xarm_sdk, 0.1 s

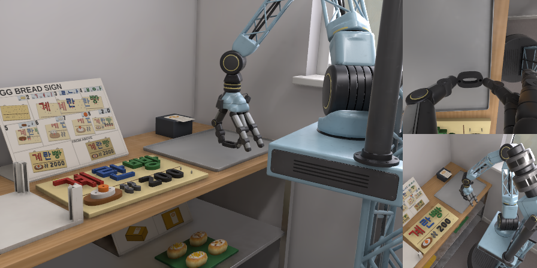R 526 -184 72, 0 -1 -100, -98 19 0, 56, tips 0 -40 175, 30 115 165, 0 39 178, -30 109 169. Camera -266 1140 490, 55 -80 -25, -82 -58 3
arm.set_servo_cartesian([525.7, -183.6, 72.5, -180.0, -0.3, -100.8])
arm.set_gripper_position(313)
arm.move_thumb(0.0, -40.5, 175.5)
arm.move_index(30.3, 115.1, 165.1)
arm.move_middle(0.0, 38.9, 178.1)
arm.move_ring(-30.3, 109.0, 169.2)

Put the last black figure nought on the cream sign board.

arm.set_servo_cartesian([528.9, -118.1, 82.6, -180.0, -0.3, -101.2])
arm.set_gripper_position(230)
arm.move_thumb(0.0, -37.3, 174.9)
arm.move_index(30.3, 111.9, 167.2)
arm.move_middle(0.0, 34.0, 177.1)
arm.move_ring(-30.3, 108.9, 168.4)
